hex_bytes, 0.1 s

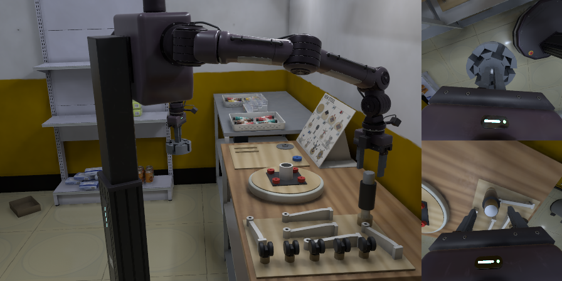R 492 488 1197, 0 100 -1, 46 -1 -89, 72. L -169 563 1808, 0 100 0, -34 0 -94, 9. Base. Camera 693, -1 30 95, 100 3 0

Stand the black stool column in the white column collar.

7FF8018B1800800800587800800800800800800FFF800800800
